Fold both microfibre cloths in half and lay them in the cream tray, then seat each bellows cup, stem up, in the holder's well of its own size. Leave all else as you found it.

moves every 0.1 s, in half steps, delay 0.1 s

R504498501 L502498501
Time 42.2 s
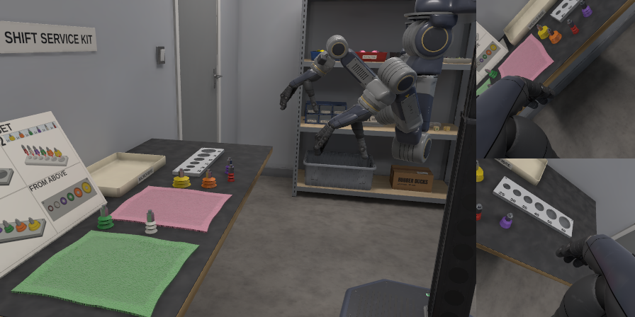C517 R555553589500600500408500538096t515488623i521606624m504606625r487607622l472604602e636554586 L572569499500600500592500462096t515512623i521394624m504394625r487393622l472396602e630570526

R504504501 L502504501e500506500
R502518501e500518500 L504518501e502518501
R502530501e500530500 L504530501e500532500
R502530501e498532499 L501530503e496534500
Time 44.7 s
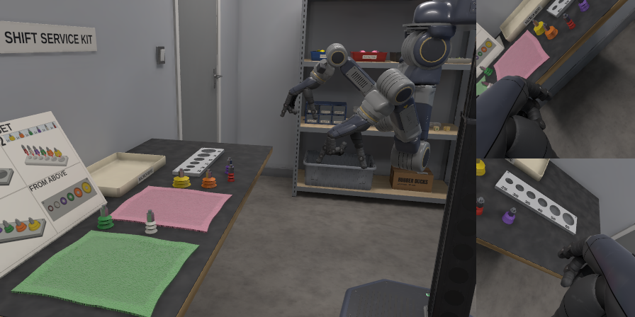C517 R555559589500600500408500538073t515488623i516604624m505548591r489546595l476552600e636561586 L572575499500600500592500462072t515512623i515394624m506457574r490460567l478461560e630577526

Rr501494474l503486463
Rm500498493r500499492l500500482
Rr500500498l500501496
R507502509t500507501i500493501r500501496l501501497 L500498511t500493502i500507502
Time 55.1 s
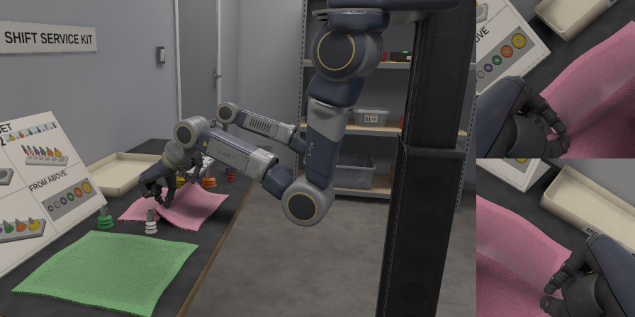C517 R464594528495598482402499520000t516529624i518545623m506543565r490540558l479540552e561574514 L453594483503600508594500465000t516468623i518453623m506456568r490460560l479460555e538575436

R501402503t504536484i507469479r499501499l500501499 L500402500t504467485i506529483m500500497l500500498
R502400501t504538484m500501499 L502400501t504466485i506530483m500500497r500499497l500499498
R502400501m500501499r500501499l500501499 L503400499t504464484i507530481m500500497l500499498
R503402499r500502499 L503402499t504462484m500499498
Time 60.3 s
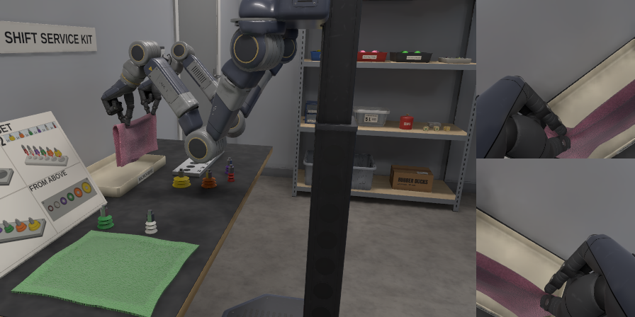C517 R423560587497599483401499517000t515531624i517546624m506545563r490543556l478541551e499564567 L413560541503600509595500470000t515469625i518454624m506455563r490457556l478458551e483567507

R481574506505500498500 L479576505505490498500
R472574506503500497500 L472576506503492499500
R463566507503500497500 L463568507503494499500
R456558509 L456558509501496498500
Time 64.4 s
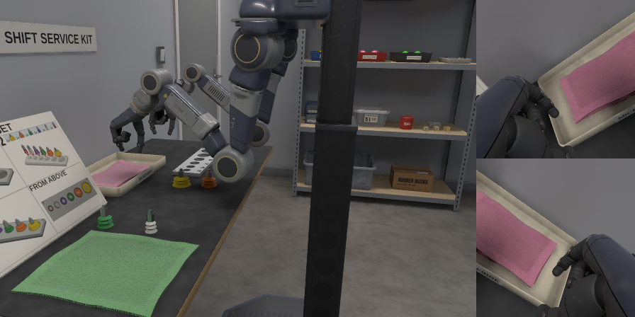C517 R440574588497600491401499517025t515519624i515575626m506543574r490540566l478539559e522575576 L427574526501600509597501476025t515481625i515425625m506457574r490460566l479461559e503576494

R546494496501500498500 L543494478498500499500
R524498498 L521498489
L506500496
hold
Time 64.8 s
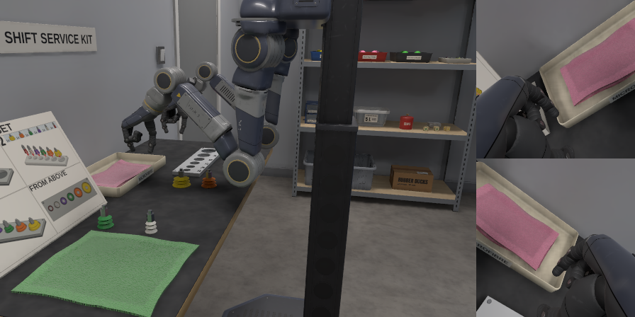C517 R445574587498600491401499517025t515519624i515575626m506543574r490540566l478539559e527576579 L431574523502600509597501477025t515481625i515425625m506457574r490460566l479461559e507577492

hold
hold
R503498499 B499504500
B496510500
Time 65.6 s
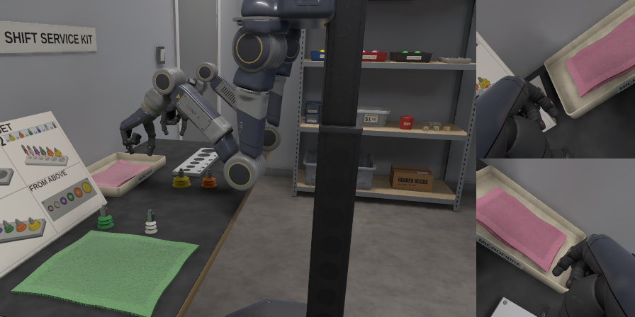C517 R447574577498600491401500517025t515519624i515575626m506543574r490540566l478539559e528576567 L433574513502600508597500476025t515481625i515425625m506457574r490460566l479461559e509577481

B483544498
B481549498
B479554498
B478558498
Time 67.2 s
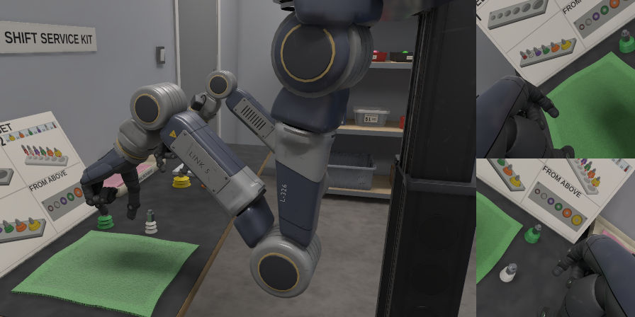C517 R464574471498600492402500520025t515519624i515575626m506543574r490540566l478539559e546576460 L449574408502600509596500473025t515481625i515425625m506457574r490460566l479461559e523577374

B485539498
B488533499
B490526499
B492519499
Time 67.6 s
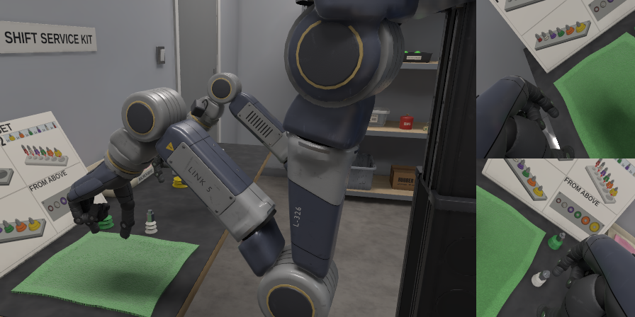C517 R466574454498600492402500520025t515519624i515575626m506543574r490540566l478539559e548576444 L451574391502600509596500473025t515481625i515425625m506457574r490460566l479461559e525577359

B495512499
hold
hold
hold
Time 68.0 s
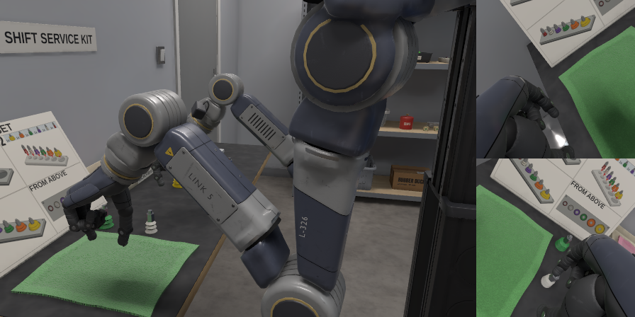C517 R467574453498600492402500520025t515519624i515575626m506543574r490540566l478539559e548576441 L451574390502600509596500473025t515481625i515425625m506457574r490460566l479461559e525577355

hold
hold
hold
hold
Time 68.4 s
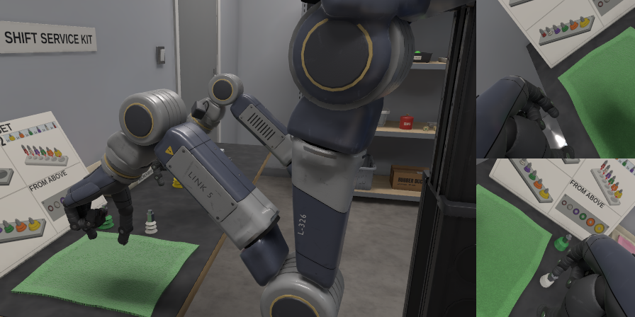C517 R467574453498600492402500520025t515519624i515575626m506543574r490540566l478539559e548576441 L451574390502600508596500473025t515481625i515425625m506457574r490460566l479461559e525577355

hold
hold
R489516496500498500500 L493516508502500501500
R475534493 L482534514504500500500
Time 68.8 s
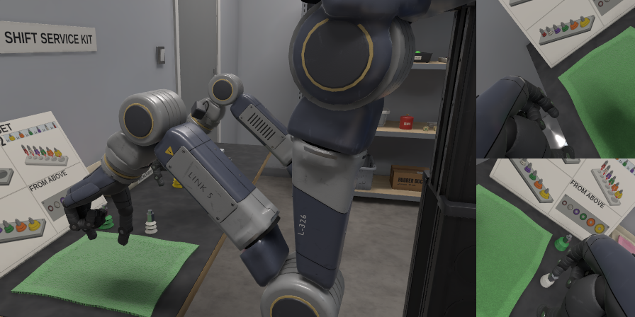C517 R465576452498600491402500520025t515519624i515575626m506543574r490540566l478539559e549576441 L450576391502600509596500473025t515481625i515425625m506457574r490460566l479461559e526577355

R462552488500496500500 L469552520505500498500
R452564486500494500500 L461564524505500498500
R446572486502492501500 L460570527507500498500
R446572486502494501500 L460572527508500501500
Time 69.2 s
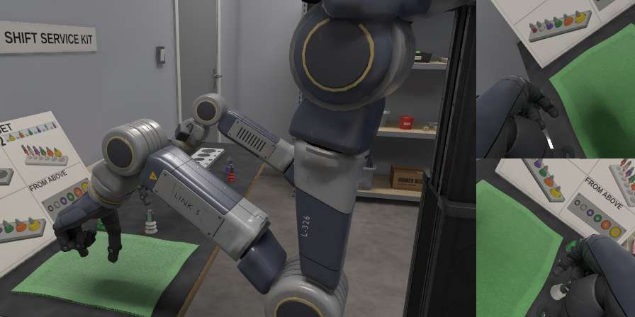C517 R456589450499600492401500516025t515519624i515575626m506543574r490540566l478539559e549576442 L442589396505599513596499472025t515481625i515425625m506457574r490460566l479461559e527577355

R450570485500494500500 L462570526506498500500
R456564487500494500500 L467566524506498500500
R471554491 L479554516
R487544495 L490542505502500501500
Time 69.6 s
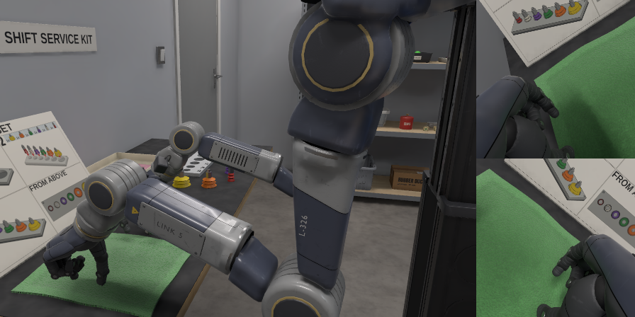C517 R446603447500600492401501512025t515519624i515575626m506543574r490540566l478539559e545575440 L435603401505598517596500473025t515481625i515425625m506457574r490460566l479461559e526577355

R498534499 L497532501
R502524501 L502524501
R502512501 L502514501
hold
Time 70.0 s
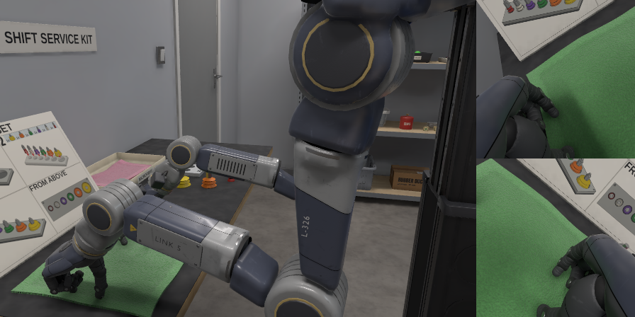C517 R445608447499600492401500512025t515519624i515575626m506543574r490540566l478539559e547575441 L435608401504598517596500473025t515481624i515425625m506457574r490460566l479461559e527577355

R502506501 L503506499
Ri500499500
Rt500505500i500495500 Lt500496500i500504500
Ri500494500 L502504501t500495500i500505500
R504504501t500506500
R504504501t500502500i500493500 Lt500494500i500506500
Ri500492499 Lt500499500i500506500
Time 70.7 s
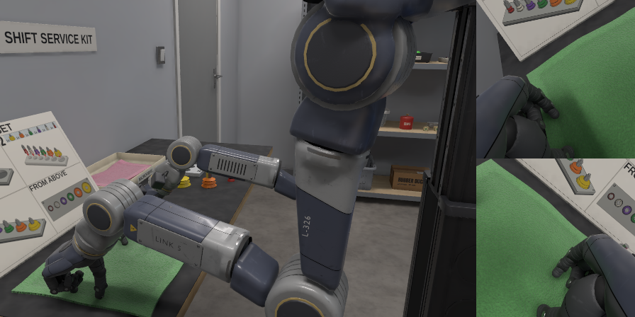C517 R445608447499600492401500512023t515520625i515573626m506543574r490540566l478539559e547575441 L435608401505598517596500473024t515481625i515428626m506457574r490460566l479461559e526577355

Ri501491499 L503504499i500507500
Rt501510498i502489497 Li500508499
Rt502524494i504478493m500500498r500500497l501500498 Li500509499
Rt503536488i505469487m500500497 L504504500i501508499
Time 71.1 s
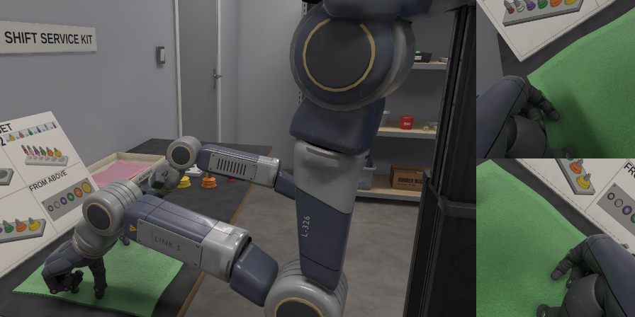C517 R445608447499600492401500512016t515522624i516564624m506543574r490540566l478539559e547576441 L434608401504598518596500473022t515481625i515432626m506457574r490460566l479461559e526577355

Rt503532487i504473487m500500497r500500497l501500497 Li501507500
Rt502524490i503480490m500500497r500500497 Li501506500
Rt502525489i503479489m500500497r500500497l501500498 Li501507500
Rt502526488i503478488m500500497r500500497l500500498 Li501509499
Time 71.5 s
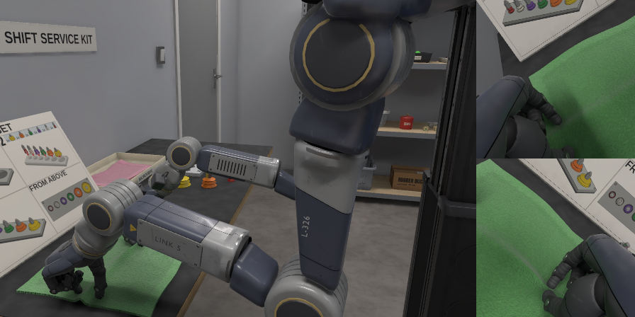C517 R446608447500600492401501512000t516536622i518552622m506543570r490540562l479539556e547576441 L434608401504598517596500473020t515481625i515437626m506457574r490460566l479461559e527577355

Rt503527488i504476488m500500497r500500497l500500498 Li501509499
Rt503527487i505475487m500500497l500500498 Li501509499
Rt503529487i505474486m500500497r500501497l500501498 Li501509498
Rt503530486i505474485m500500497 Li501509498
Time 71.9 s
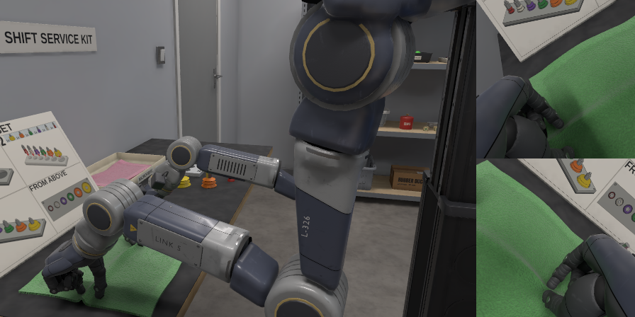C517 R446608447500600492401500512000t516536622i517552623m506544565r490540558l479539553e547576441 L434608401504598518596501473016t515481625i516446626m506457574r490460566l479461559e527577355

Rm500501498l500501499 Lt501490498i502509497
R502498501t504531486i506473485r499501499l500501499 L503500499t502476494i504519491m500500498r500499498l500499498
R502480501t503531485m500501499l500501499 L503480499t503464488i506529483m500500497r500500497l501500497
R502456501i506472484r500502499l500501499 L500456500t503466487i506527483m500500497l501500497
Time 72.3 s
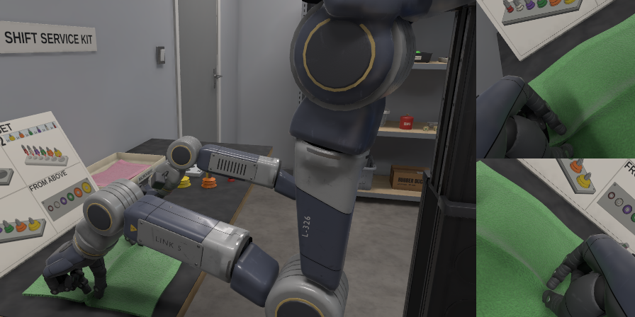C517 R446607447500600492401501512000t516536623i517552623m507544563r490541557l478541551e546575441 L435607401505598517596500473001t516472623i518456623m506457573r490460565l479461558e526577355

R501430498t504533484i506471483 L502430501i506528482m500500497r500500497l501500497
R503414499e464488476 L503414499t503467486i506529481m500500497r500500497
R502404501e456484470 L503404499t504464485i507530479m500500497l500500498
R501400498i506471483e449480472 L502402501m500500497r499500497l500500498
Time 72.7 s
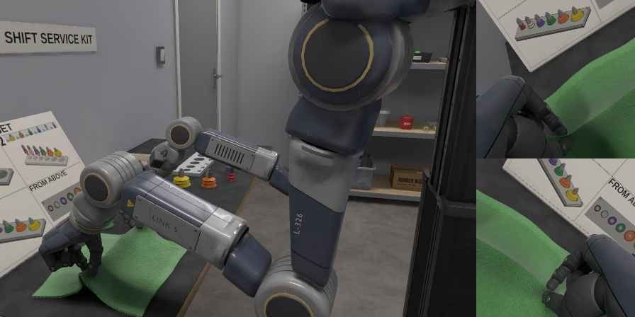C517 R446592447499600492401500512000t516536623i517551624m507545563r490543556l478542551e540573437 L435592401504598517596500473000t515471623i518456623m506457569r491460561l479461555e521576358

R500400500t504534483e442476474 L502400501t504463484m500500497l500499498
R502402501i506470482e437470474 L502400501m500500497r500499497l500499498
R502402501t504535483 L502402501m500500497r500499498
R502404501 L502406501m500499498l500499499
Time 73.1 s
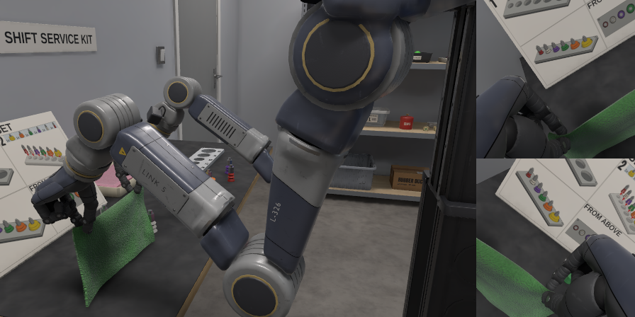C517 R446570447499600492401500512000t516535624i517551624m507545563r490543556l478542551e527567431 L435570401504598517596500473000t515470624i518455623m506457565r490460558l479460552e509572365

R502422501 L503422499r500499499
R502444501i506470482 L503444499m500499499l500499499
R503470499 L502470501r500498499l500499499
Rt504536482
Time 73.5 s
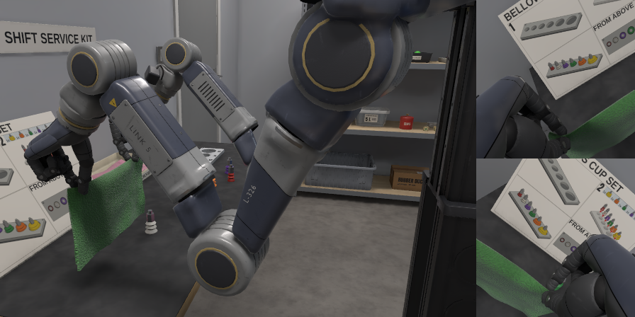C517 R445555447500600492401501512000t516535624i517550624m507545563r490543556l478542551e518561429 L435555401504598517596500473000t515470624i518455624m506455563r490459557l478459551e500567369

Ri506469481
L503500499
Rt504537482
hold
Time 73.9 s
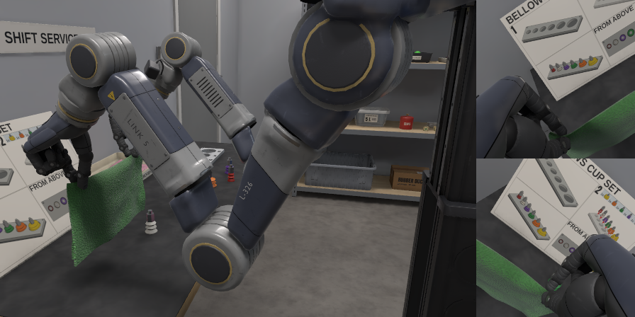C517 R446555447500600492401501512000t516535624i517550624m507545563r490543556l478542551e518561429 L435555401505598517596500473000t515470624i518455624m506455563r490457556l478458551e500567369

hold
B500499500
B502495500
B505488501
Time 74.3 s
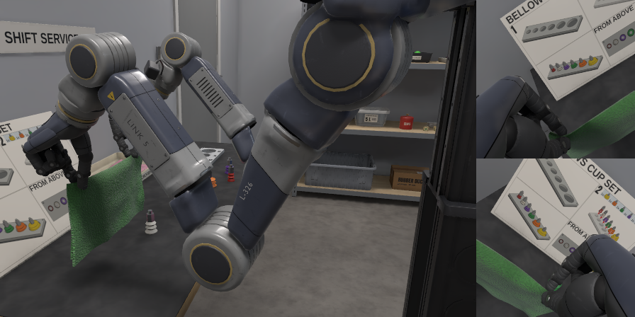C517 R446555447500600492401501512000t516535624i517550624m507545563r490543556l478542551e518561430 L435555401505598517596500473000t515470624i518455624m506455563r490457556l478458551e500567370

B508480501
B510473501
B512466501
B515460501
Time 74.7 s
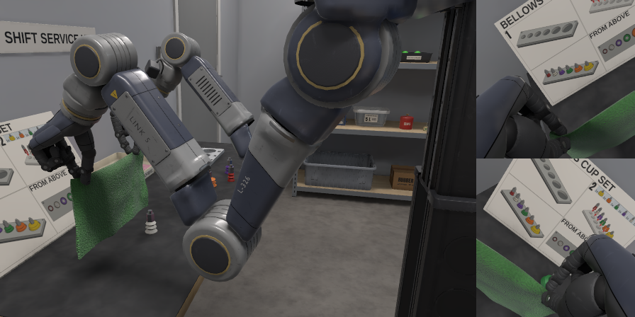C517 R444555459500600492401501512000t516535624i517550624m507545563r490543556l478542551e516561441 L433555413505598517596500473000t515470624i518455624m506455563r490457556l478458551e499567381

B517455502
B519450502
B520446502
B522442502
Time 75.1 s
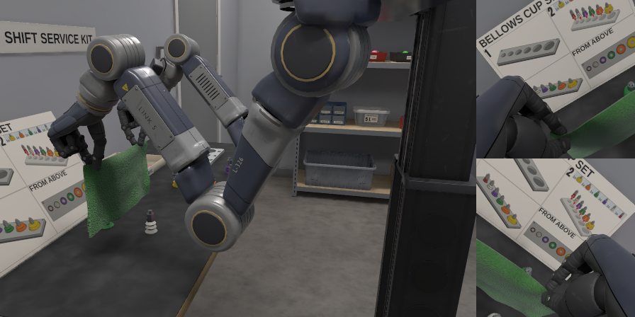C517 R441555478500600492401501511000t516535624i517550624m507545563r490543556l478542551e513561464 L431555432505598517596500474000t515470624i518455624m506455563r490457556l478458551e496567404

B523439502
B524436503
B525434503
B525433503
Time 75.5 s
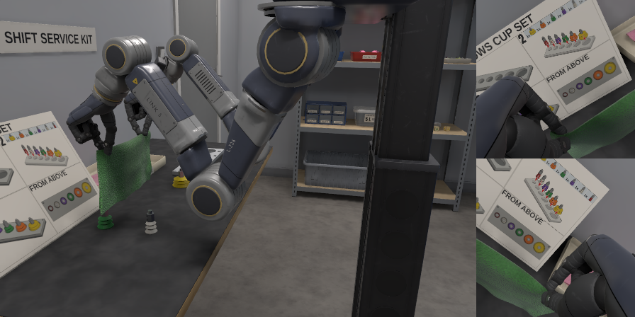C517 R437555506500600492401501510000t516535624i517550624m507545563r490543556l478542551e509561493 L427555460504598517597500474000t515470624i518455624m506455563r490457556l478458551e493567433

B525433502
B525434502
B524436502
B523438503
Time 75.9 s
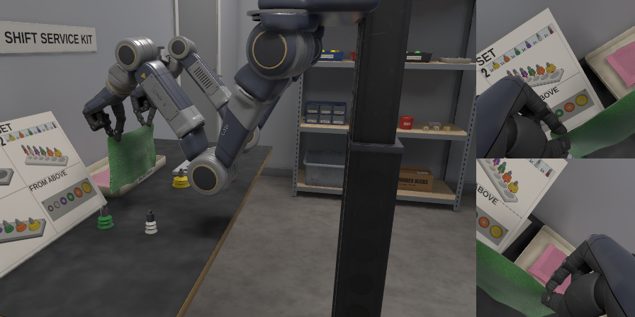C517 R433555536500600492400501510000t516535624i517550624m507545563r490543556l478542551e505561523 L423555490504598517597500475000t515470624i518455624m506455563r490457556l478458551e489567463

B522441502
B521445502
B519449502
B517454502
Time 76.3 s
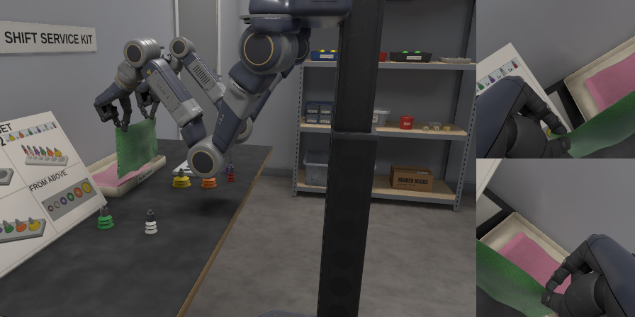C517 R428555565500600492400501509000t516535624i517550624m507545563r490543556l478542551e501561549 L419555519504598517597500476000t515470624i518455624m506455563r490457556l478458551e485567488

B515460501
B513466501
B511472501
B508479501
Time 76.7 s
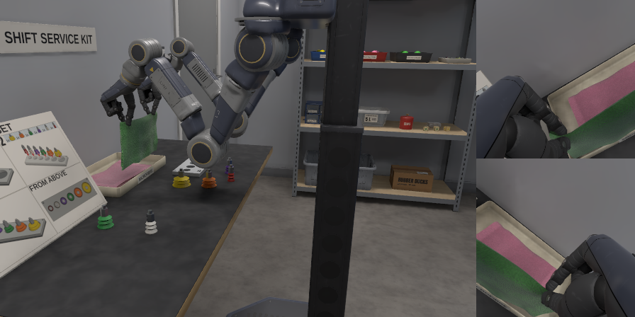C517 R426555580500600492400501509000t516535624i517550624m507545563r490543556l478542551e498561565 L417555533504598517597500476000t515470624i518455624m506455563r490457556l478458551e483567504

B505487501
B502494501
hold
hold
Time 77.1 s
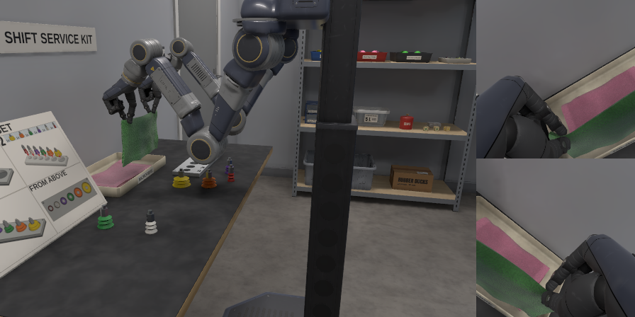C517 R425555585500600492400501508000t516535624i517550624m507545563r490543556l478542551e498561569 L416555538504598517597500476000t515470624i518455624m506455563r490457556l478458551e482567508

hold
hold
hold
hold
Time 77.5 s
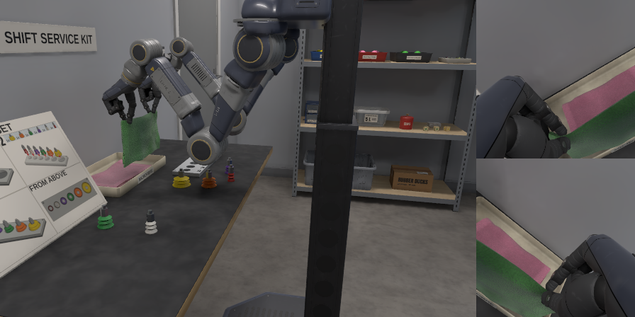C517 R425555584500600492400501508000t516535624i517550624m507545563r490543556l478542551e498561568 L416555537504598517597500476000t515470624i518455624m506455563r490457556l478458551e482567508

hold
hold
hold
hold
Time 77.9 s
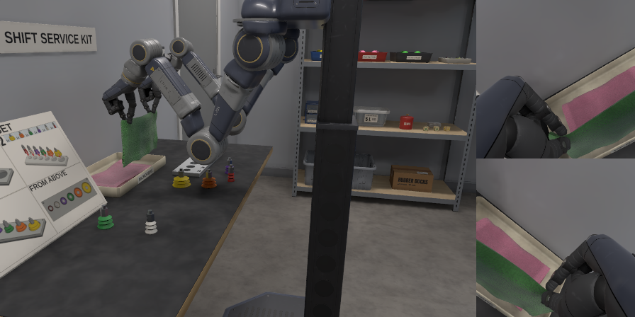C517 R425555584500600492400501508000t516535624i517550624m507545563r490543556l478542551e498561569 L416555537504598517597500476000t515470624i518455624m506455563r490457556l478458551e482567508

hold
R496522500497504501500 L496520500497500501500
R489546500496506500500 L487544499
R480564501496508500500 L478564500496500500500
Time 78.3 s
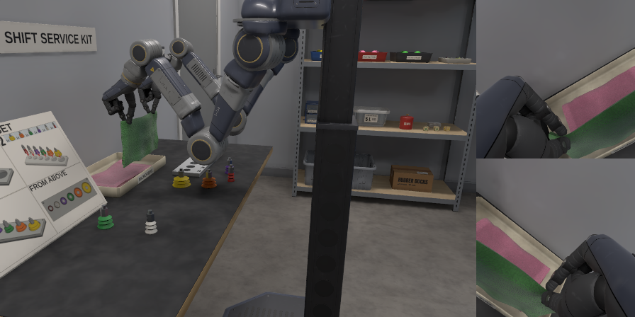C517 R424559584500600491401501510000t516535624i517550624m507545563r490543556l478542551e501563569 L415558538504599516597500476000t515470624i518455624m506455563r490457556l478458551e485568507

R474572501495510502500 L471574502494500500500
R466570504496508500500 L464572505
R459564506496504499500 L459564508496500500500
R453554510 L454554508496500499500
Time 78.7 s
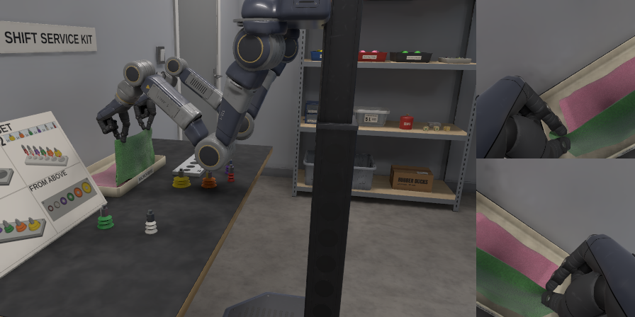C517 R417573584500599488401502516000t516535624i517550624m507545563r490543556l478542551e504566572 L408574538505599513597499476000t515470624i518455624m506455563r490457556l478458551e488570505

R451548511499502497500 L449546511499500497500
R451542511499502497500 L449542511500500496500
R451542511499502497500 L451542511
R453542512500500496500 L455542511499500497500
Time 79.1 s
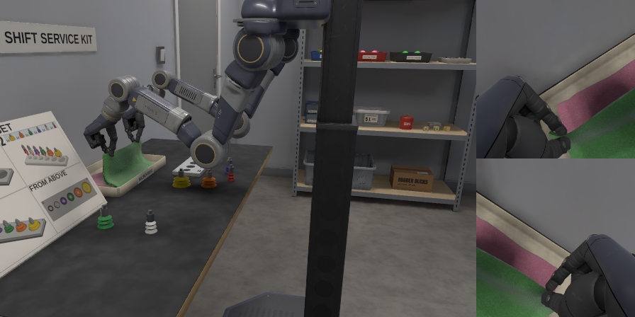C517 R405586587502599486402505517000t516535624i517550624m507545563r490543556l478542551e499563573 L395586541508599511597495476000t515470624i518455624m506455563r490457556l478458551e483568506

R455542511500500496500 L458542510500500496500
R460542510500500496500 L458542510500498496500
R462542509500500496500 L460542510500498496500
R465538508500500496500 L465540508500500496500
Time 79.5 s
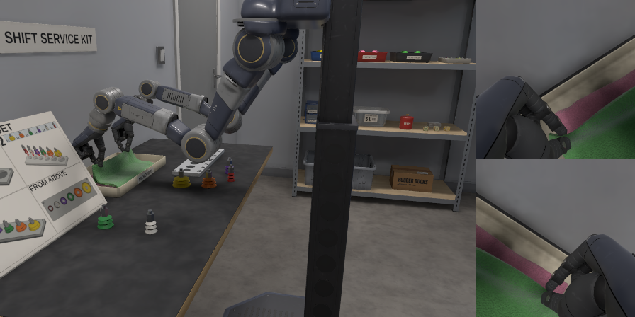C517 R396594589507599485402509517000t516535625i517550624m507545563r490543556l478542551e491559575 L387594542512599511597491476000t515470624i518455623m506455563r490457556l478458551e476563508

R467534507500500496500 L467534507500500496500
R472530506500500496500 L472528506498500495500
R476522506499500497500t504538481 L479522505
R488510504i506469481 L489512502
